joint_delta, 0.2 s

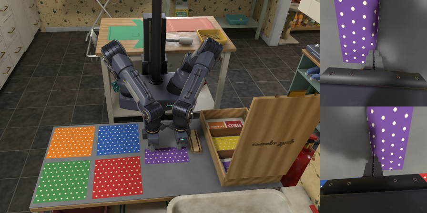R joints -13 51 7 79 -29 59 -56, 543 -70 16, 0 0 -100, 100 0 0, 2. L joints -14 53 6 78 -28 60 -55, 542 55 15, 0 0 -100, -100 0 0, 2. Torso joints 491. Base. Camera 1397 -143 946, -78 10 -62, 11 99 2

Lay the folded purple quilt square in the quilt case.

R498495503489504516496498 L498493503492503515496498 B500500500
